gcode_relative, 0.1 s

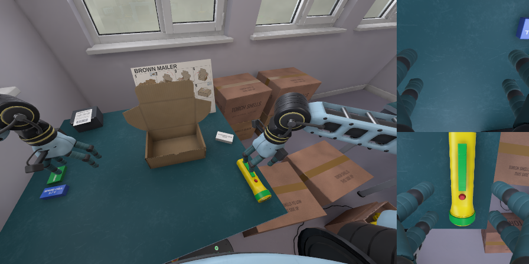R 332 -256 124, 0 0 -100, 15 -99 0, 57, tips 19 -37 131, 19 37 131, -19 37 131, -19 -37 131. L 418 355 132, 0 0 -100, -6 100 0, 93, tips 19 55 131, 19 -55 132, -19 -55 132, -19 55 131. Base. Head -9 47. Camera 131 -12 534, 67 -11 -74, -16 -99 0

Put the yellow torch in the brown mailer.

T1 G91 G1 X-4.5 Y-1.1 Z-20.3 A0.0 B0.0 C0.0 S57.5
T2 G91 G1 X0.0 Y0.0 Z0.0 A0.0 B0.0 C0.0 S93.6
